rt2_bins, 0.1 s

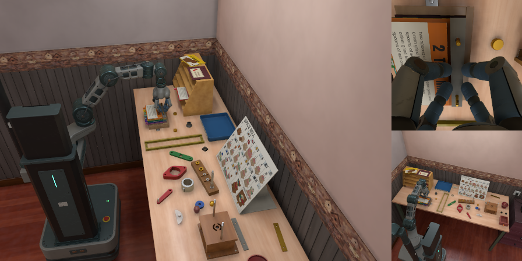R 223 -588 85, -1 0 -100, -65 -76 0, 27, tips 0 -23 157, 23 0 157, 0 23 157, -22 0 157. Base. Camera -1438 -520 1184, 78 -13 -61, -16 -99 1

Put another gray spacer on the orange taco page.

0 128 128 130 128 128 128 194 128 127 128 129 128 128 128 129 128 127 128 128 128 128 128
